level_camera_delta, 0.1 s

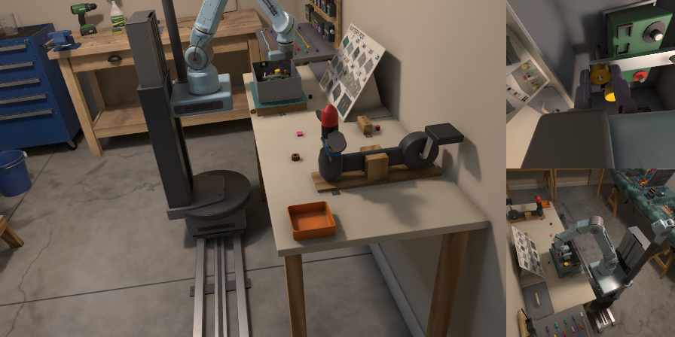R 87 587 1736, 0 100 1, -99 0 -12, 24. Base. Camera 1539, -6 52 85, 99 11 0

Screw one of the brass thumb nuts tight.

R499500494500558501476 B500500500
